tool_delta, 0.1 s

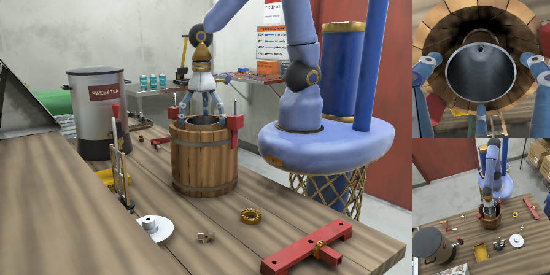R -15 254 988, 0 100 -1, -12 -1 -99, 130, tips 0 -73 147, 63 37 147, -63 36 147. Base. Camera 1266, -1 31 95, 100 2 0

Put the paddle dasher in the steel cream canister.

R500500488500500500501t500500500i501500500m500500500
